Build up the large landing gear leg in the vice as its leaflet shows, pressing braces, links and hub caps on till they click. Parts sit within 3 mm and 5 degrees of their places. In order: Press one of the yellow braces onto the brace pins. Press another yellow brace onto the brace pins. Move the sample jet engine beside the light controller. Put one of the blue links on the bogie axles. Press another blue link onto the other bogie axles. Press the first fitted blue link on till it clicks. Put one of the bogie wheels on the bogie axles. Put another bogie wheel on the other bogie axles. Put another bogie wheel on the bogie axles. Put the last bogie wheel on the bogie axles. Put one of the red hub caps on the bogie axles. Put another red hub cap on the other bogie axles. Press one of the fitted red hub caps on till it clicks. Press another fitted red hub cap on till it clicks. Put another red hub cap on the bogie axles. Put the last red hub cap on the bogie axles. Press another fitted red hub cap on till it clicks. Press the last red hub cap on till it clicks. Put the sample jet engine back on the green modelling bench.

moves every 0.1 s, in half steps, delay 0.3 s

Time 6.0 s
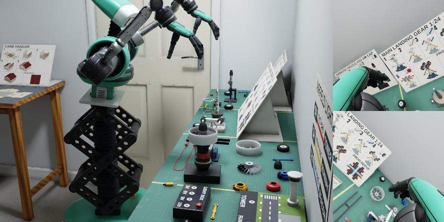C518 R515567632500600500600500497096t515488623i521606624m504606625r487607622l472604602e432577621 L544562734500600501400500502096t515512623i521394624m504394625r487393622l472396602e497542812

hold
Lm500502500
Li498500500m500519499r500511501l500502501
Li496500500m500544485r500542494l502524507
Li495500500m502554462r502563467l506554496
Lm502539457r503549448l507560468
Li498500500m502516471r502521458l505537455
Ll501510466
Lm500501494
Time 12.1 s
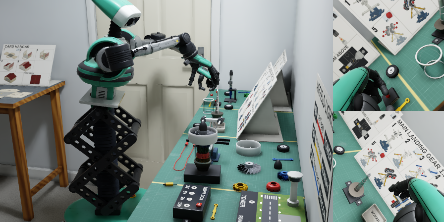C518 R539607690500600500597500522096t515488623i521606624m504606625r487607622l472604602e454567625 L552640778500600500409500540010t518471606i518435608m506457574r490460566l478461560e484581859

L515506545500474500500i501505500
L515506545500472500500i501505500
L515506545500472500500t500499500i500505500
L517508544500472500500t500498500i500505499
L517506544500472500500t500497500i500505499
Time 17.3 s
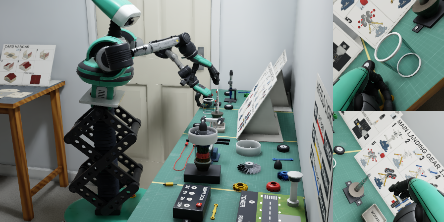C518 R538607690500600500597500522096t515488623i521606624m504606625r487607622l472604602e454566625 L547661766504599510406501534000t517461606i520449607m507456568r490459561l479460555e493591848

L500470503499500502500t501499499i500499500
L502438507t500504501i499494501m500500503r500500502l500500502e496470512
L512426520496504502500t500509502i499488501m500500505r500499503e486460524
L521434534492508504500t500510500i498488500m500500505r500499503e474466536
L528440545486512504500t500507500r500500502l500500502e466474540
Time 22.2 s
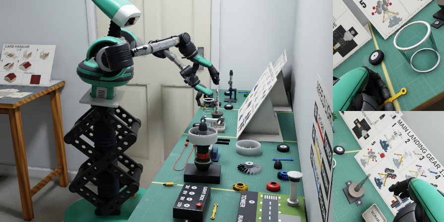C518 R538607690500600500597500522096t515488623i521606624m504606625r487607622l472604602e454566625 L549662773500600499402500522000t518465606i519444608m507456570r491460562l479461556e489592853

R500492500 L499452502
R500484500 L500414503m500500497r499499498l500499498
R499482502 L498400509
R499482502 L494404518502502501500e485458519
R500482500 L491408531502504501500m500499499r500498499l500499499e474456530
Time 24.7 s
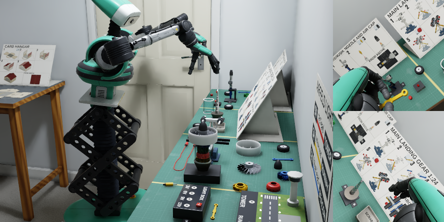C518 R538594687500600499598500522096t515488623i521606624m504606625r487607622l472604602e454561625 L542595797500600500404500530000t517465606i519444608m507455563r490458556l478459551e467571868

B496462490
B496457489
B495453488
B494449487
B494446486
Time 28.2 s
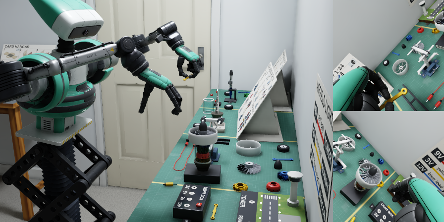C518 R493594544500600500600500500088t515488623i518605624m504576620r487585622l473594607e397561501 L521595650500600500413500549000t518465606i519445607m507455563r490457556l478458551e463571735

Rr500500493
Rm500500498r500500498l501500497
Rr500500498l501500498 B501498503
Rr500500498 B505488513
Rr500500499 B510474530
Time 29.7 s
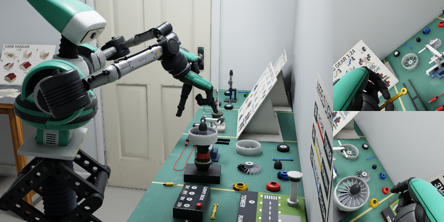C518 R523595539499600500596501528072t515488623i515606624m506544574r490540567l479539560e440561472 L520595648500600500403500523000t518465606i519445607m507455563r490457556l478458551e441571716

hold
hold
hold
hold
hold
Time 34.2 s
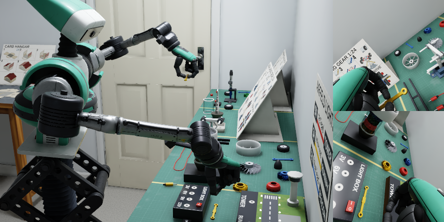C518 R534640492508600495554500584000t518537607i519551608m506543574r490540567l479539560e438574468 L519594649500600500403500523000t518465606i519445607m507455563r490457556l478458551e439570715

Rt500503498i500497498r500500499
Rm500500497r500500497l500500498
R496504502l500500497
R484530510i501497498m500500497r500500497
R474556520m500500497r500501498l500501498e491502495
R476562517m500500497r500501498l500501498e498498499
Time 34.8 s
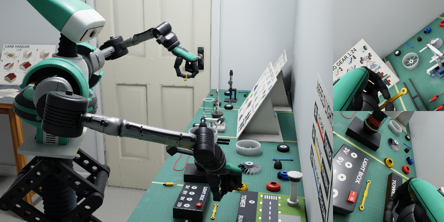C518 R534642489509599494550500586000t517540606i519551608m506544573r490540565l479539559e440574469 L519594649500600500403500523000t518465606i519445607m507455563r490457556l478458551e439570715

R487552510r500501498e510496503
R495542503e512500504
R500530500t500502499i500498499r499501499e509500505
R498518499e506500502
Rt500501499
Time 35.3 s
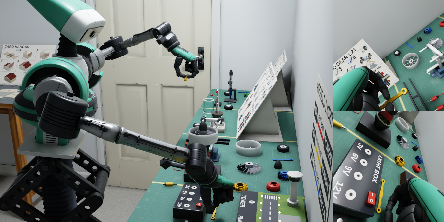C518 R530654493509599495550500586000t517540606i520551608m506544569r490541562l479540556e440574468 L519595649500600500403500523000t518465606i519445607m507455563r490457556l478458551e439570715

hold
Rl501500499
hold
R502502501
R503506502
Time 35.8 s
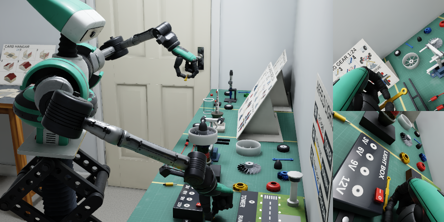C518 R530659493509599495550500586000t517539606i519551608m506544568r490541561l478540555e442574469 L519594649500600500403500523000t518465606i519445607m507455563r490457556l478458551e439570715

R503506502e509490505
R500508500
R500508500
R500500500 Lt499495498
R498498499i500499500
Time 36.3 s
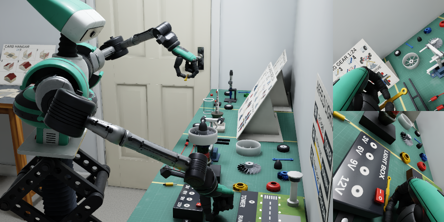C518 R530660493509599495550500586000t517539606i519551608m506544568r490541561l479540555e443573470 L519594649500600500403500523000t518465606i519445607m507455563r490457556l478458551e439570715

hold
L500498500
hold
hold
R498500499
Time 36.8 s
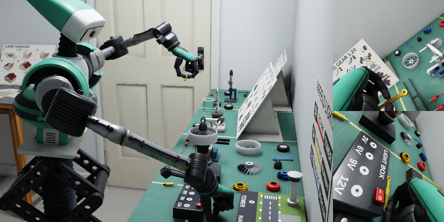C518 R530660493509599495550500586000t517539606i519551608m506544568r490541561l479540555e443573470 L519594649500600500403500523000t517465606i519445608m507455563r490457556l478458551e439570715

R496502489
R493504479
R491504475e494498498
R490502474e497496498
R489502471
R492502471
R492502471
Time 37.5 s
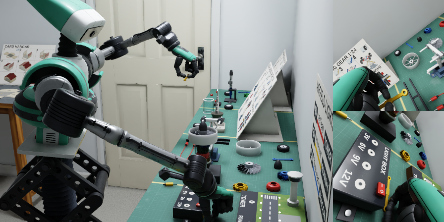C518 R529660490509599495550500586000t517539606i519551607m506544568r490541561l479540555e442573469 L519594650500600500403500523000t517465606i519445608m507455563r490457556l478458551e439570715

R491502473
R489502471
R489502471
R491502473
R491502473
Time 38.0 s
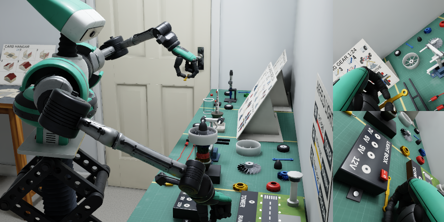C518 R527660483509599495550500586000t517539606i519551607m506544568r490541561l479540555e440574468 L519594650500600500403500523000t517465606i519445608m507455563r490457556l478458551e439570715

R491502473
R491502473
R489502471
R489502471
R489502471
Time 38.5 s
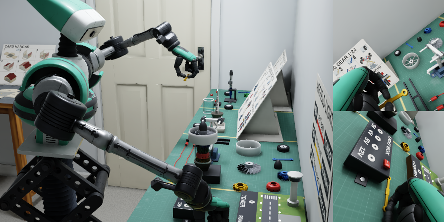C518 R525660476509599495550500586000t517539606i519551607m506544568r490541561l479540555e438575468 L519594649500600500403500523000t517465606i519445608m507455563r490457556l478458551e439570715

R493502474
R495502483
hold
hold
hold
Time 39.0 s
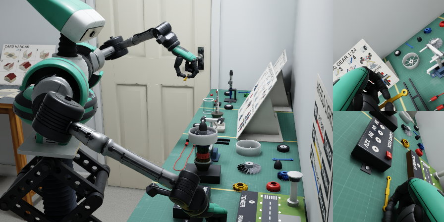C518 R522660469509599495550500586000t517539606i519551607m506544568r490541561l479540555e437576467 L519594650500600500403500523000t517465606i519445608m507455563r490457556l478458551e439570715

hold
R500460500500504500500t500501499i500500499
R502424501500510500500t500496501i499506501m500500502r500500502l500500502
R502430507502522501500t500491501i498512501m500501504r500500503l500499504
R503462510503532502500t500489502i498513501r500501503
R506480512505536504500i499509500m500500502r500500502
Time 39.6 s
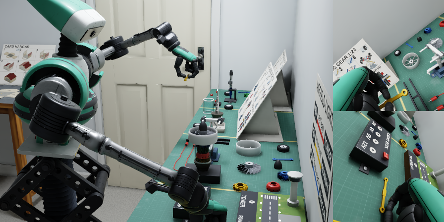C518 R522655468509599495552500585000t517539606i519552607m506544568r490541561l479540555e435575467 L519595649500600500403500523000t517465606i519445608m507455563r490457556l478458551e439570715

R506486512505536504500t501497499m500500502r500500502l501500501
R506486512503538502500
R504486511504538501500t500500499m500500502r500499501
R504486511504536501500
R504488511503536502500i500499499r500499501
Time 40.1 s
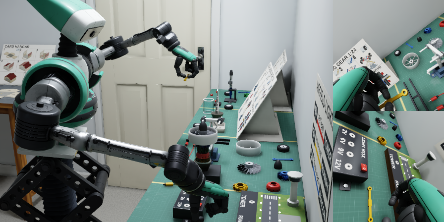C518 R523646471504600496575500566012t517528607i517566608m506544573r490541565l479539559e425579465 L519594649500600500403500523000t517465606i519445608m507455563r490457556l478458551e439570715

R504488511503536502500
R504486511503536502500i500499500
R503486512505538504500
R504488511504536501500
R502492507503522500500
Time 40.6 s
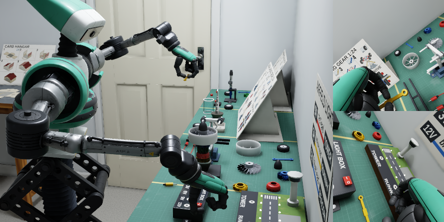C518 R524643474502600498593499537012t517528606i517565607m506544575r490540566l479539559e419584464 L519594649500600500403500523000t517465606i519445608m507455563r490457556l478458551e439570715

hold
hold
hold
hold
hold
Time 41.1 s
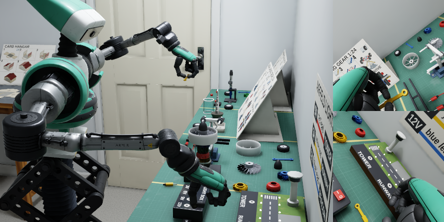C518 R525640475501600500599499517011t517528606i517565608m506544575r490540566l479539559e417585464 L519594649500600500403500523000t517465606i519445608m507455563r490457556l478458551e439570715

R498500499
R498502499
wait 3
R498520506499512502500t500501500
R496542512499524502500
R496556515500528500500
R497556510501524498500
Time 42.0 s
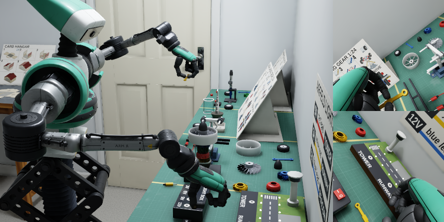C518 R525641475501600500599499516011t517528606i517565608m506544575r490540566l479539559e417585464 L519594649500600500403500523000t517465606i519445608m507455563r490457556l478458551e439570715

R497552508500516500500
R498546503500508500500
R500536500
R500526500
R500514500
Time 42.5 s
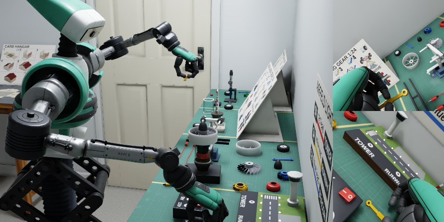C518 R524655478500600500600500496011t517529606i517565608m506544575r490540566l479539559e419584464 L519594649500600500403500523000t517465606i519445608m507455563r490457556l478458551e439570715

hold
hold
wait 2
Lt501495498i501505497
hold
R500498500
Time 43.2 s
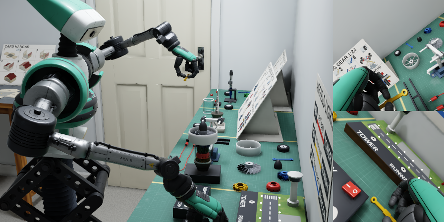C518 R524660478500600500600500495011t517529606i517565608m506544575r490540566l479539559e422582464 L519594649500600500403500523000t517465606i519445608m507455563r490457556l478458551e439570715

hold
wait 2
R500502500
R502506501
R502508501
R500508500
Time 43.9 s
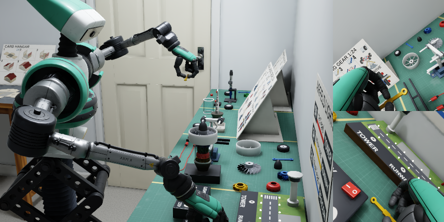C518 R524660478500600500600500495011t517529606i517565608m506544575r490540566l479539559e422582464 L519594649500600500403500523000t518465606i519445608m507455563r490457556l478458551e439570715

R498508499
R500500500
Ri500500501
hold
hold
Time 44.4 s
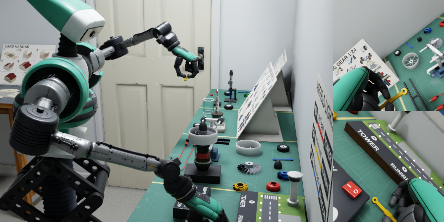C518 R524662478501600500600500496010t517529606i518565607m506544575r490540566l479539559e423582464 L519594649500600500403500523000t518465606i519445608m507455563r490457556l478458551e439570715

R497500500
hold
Rt500501500i500498500
Rt500505500i500495500
hold
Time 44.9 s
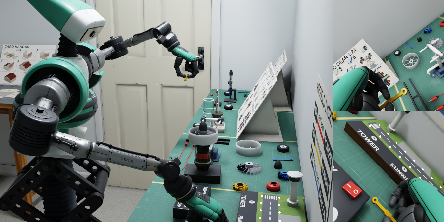C518 R524661478500600500600500495010t517529606i518565608m506544575r490540566l479539559e423582464 L519594649500600500403500523000t518465606i519445608m507455563r490457556l478458551e439570715

Ri500495500
Ri500495500
Rt500501500i500495500
Rt500502500i500495500
Rt500501500i500497500
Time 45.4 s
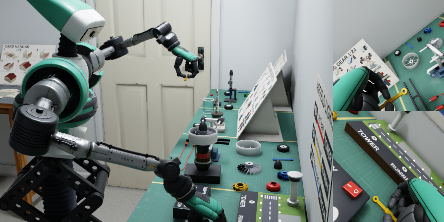C518 R524661478500600500600500495003t517534606i518559608m506544575r490540566l479539559e423582464 L519594649500600500403500523000t518465606i519445608m507455563r490457556l478458551e439570715

Rt500500499i500498499m500500499r500500499
Rt501502498i501497498m500500497r500500497l500501498
Rl500500497
R500502500t501504499i501496499m500500497r500500497
Rt500504499i500496499m500500497r500500497l501500498
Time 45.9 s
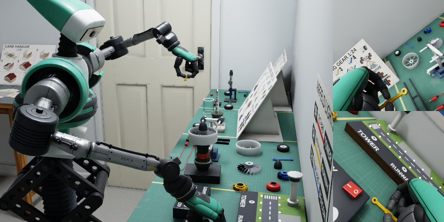C518 R524661478500600500600500495001t517534606i519556608m507544574r490540566l479539559e423582464 L519594649500600500403500523000t518465606i519445608m507455563r490457556l478458551e439570715

Rt500505498i500496498m500500497r500500497l501501498
Rm500500497r500500497l501501498
Rm500500497r500501497l500500498
hold
Rm500500497r500501498l500501498
hold
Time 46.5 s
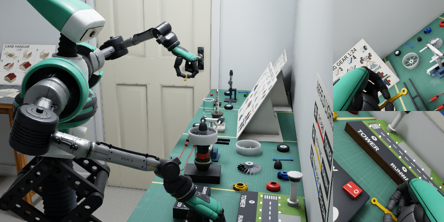C518 R524661478500600500600500495000t517535606i519555608m507544568r490540560l479540555e423582464 L519594650500600500403500523000t518465606i519445608m507455563r490457556l478458551e439570715

R500500500m500500497r500501498
R500464500
R500420503t501505498m500501498r500501499l500501499
R500398520500498500500
R499400540500494500500
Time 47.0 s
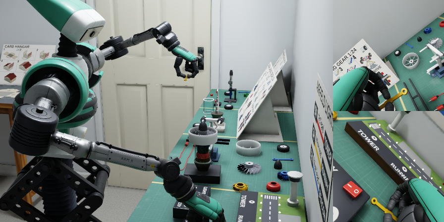C518 R524661478500600500600500495000t517535606i519555608m507544564r490542557l479541552e423582464 L519594649500600500403500523000t518465606i519445608m507455563r490457556l478458551e439570715

R499410563500490500500
R499422578500488500500
R499428586499486502500
R498430587499486502500
R498430587502486501500
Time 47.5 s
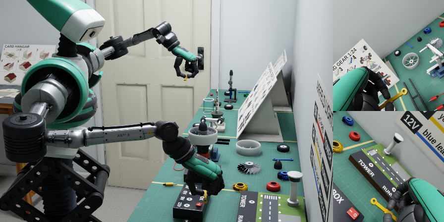C518 R524636488501600500600499500001t517535606i519555608m507545562r490542556l478542551e417586464 L519594649500600500403500523000t518465606i519445608m507455563r490457556l478458551e439570715

R498430587502486501500
R498430587500486500500
R499430586500486500500
R499430586502486501500e542442515
R496430586502486501500e542442521
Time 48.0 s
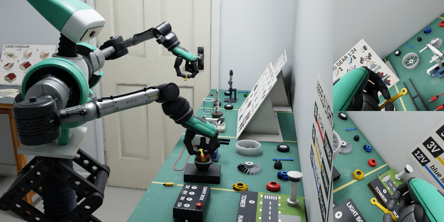C518 R523617512500600499599500513000t517535606i519556608m507545562r490542556l478542551e425576465 L519594649500600500403500523000t518465606i519445608m507455563r490457556l478458551e439570715

R496432586502486501500e541440525
R499432583501488498500
R498454557503492500500
R499480524
hold
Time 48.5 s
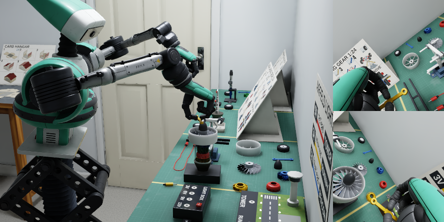C518 R523599535500600499597500525000t517535606i519556608m507545562r490542556l478542551e436560469 L519594649500600500403500523000t518465606i519445608m507455563r490457556l478458551e439570715

hold
R500502497500500500500
hold
B499501499
B497507494
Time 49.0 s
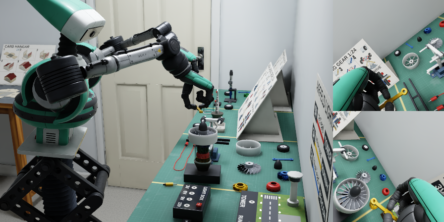C518 R522595540500600500596500528001t518535606i519556608m507545562r490542556l478542551e440554472 L519594649500600500403500523000t518465606i519445608m507455563r490457556l478458551e439570715

B494516486
B491525479
B488532473
B485539467
B484543462
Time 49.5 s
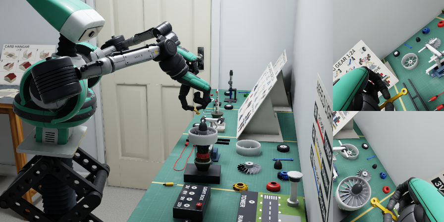C518 R519595540500600500597500525001t518535606i519556608m507545562r490542556l478542551e436554475 L519594650500600501403500526000t518465606i519445608m507455563r490457556l478458551e440570717

B483546460
B483546461
B484544463
B486540466
B487534470
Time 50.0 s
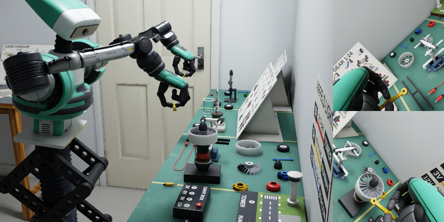C518 R503595548500600500599500512001t518535606i519556608m507545562r490542556l478542551e413554492 L517594657500600500408500538000t518465606i519445608m507455563r490457556l478458551e448570732

B489527477
B493518484
B497508492
hold
hold
